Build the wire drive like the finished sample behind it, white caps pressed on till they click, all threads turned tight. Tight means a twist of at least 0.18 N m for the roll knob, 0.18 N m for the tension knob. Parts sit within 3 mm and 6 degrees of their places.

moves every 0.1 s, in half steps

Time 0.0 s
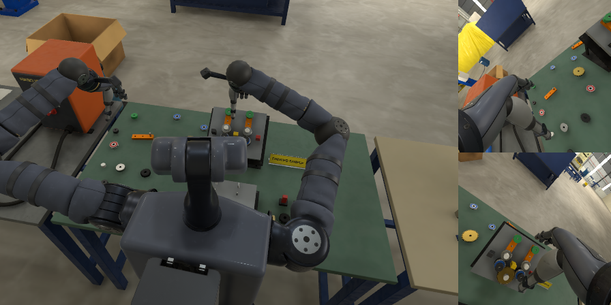C547 R513658453500600500519500598096t515488623i521606624m504606625r487607622l472604602e578635396 L411655442500600500481500402096t515512623i521394624m504394625r487393622l472396602e359631358

hold
B500500497
B500500489
B500500476
R504500500 L504500502 B500500464
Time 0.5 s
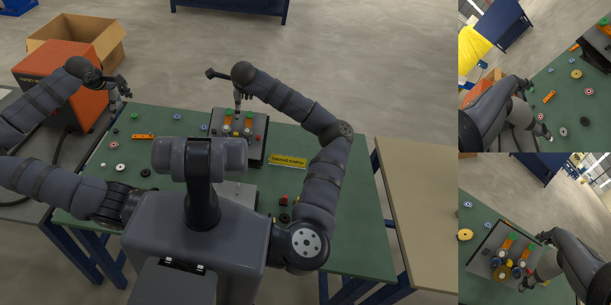C547 R519658452500600500523500597096t515488623i521606624m504606625r487607622l472604602e581635393 L416655446500600500477500403096t515512623i521394624m504394625r487393622l472396602e361631362

B500500454
B500500445
L502498500 B500500437
R502500498 B500500430
B500500425
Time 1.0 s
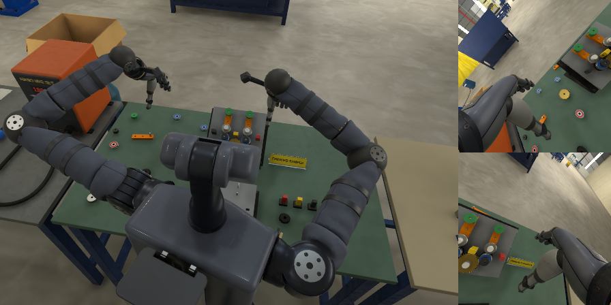C547 R549658441500600500545500589096t515488623i521606624m504606625r487607622l472604602e596635372 L448655459500600500455500411096t515512623i521394624m504394625r487393622l472396602e374630388

L504500498 B500500422
B500500421
B500500421
B500500423
B500500427
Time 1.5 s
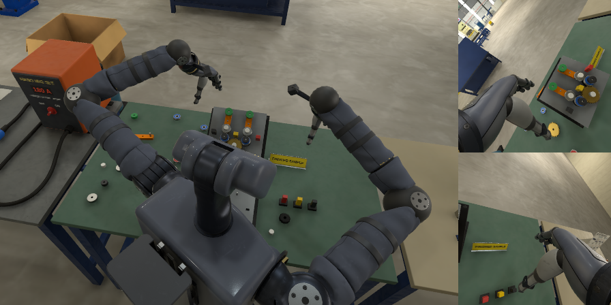C547 R583658419500600500568500573096t515488623i521606624m504606625r487607622l472604602e608635339 L491655465500600500432500427096t515512623i521394624m504394625r487393622l472396602e399630418

B500500433
B500500440
L498500500 B500500449
B500500460
R498498502 L496500502 B500500471
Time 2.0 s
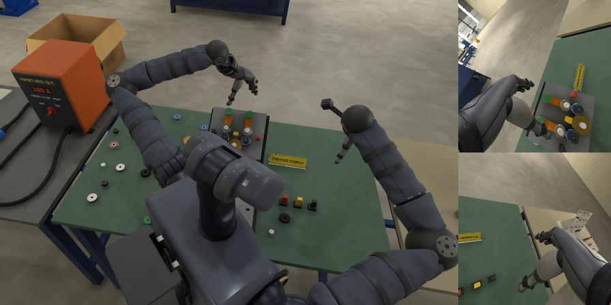C547 R602658399500600500581500558096t515488623i521606624m504606625r487607622l472604602e610635314 L520655461499600500419500442096t515512623i521394624m504394625r487393622l472396602e423630435

B500500482
B499500492
R496500502 L496498500 B492500499
B479500501
B465500501
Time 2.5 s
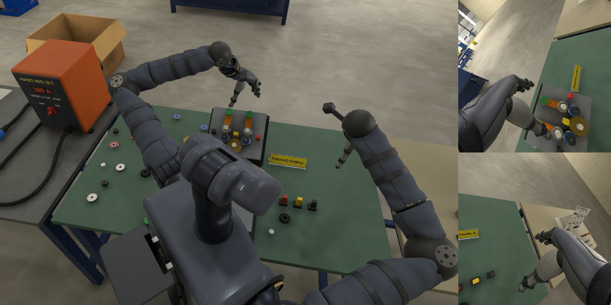C547 R599659394499600499583501556096t515488623i521606624m504606625r487607622l472604602e607635308 L519656459499600500418499443096t515512623i521394624m504394625r487393622l472396602e423631435

B453500500
B444500500
B439500500
B438500500
B441500500
